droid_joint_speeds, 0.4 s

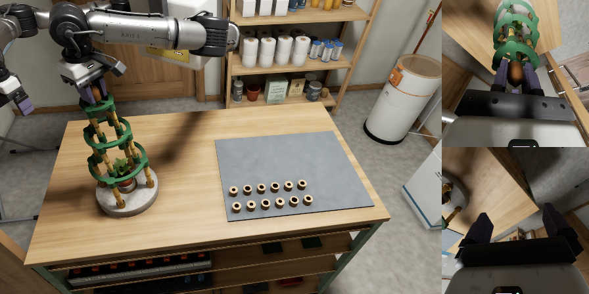R joints 100 36 -90 77 96 -97 42, 619 -235 281, 0 0 -100, 0 -100 0, 94. L joints 117 19 -96 64 112 -103 128, 605 120 431, 0 0 -100, 99 -14 0, 28. Torso joints 358. Base. Camera 1030 642 882, -63 -26 -73, -40 92 2

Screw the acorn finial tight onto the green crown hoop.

[0.00, 0.00, 0.00, 0.00, 0.00, 0.00, 0.00, 0.00, -0.08, 0.00, 0.17, 0.00, -0.14, -0.09, -1.92, 0.76, -0.003, 0.000, 0.000, 0.000]
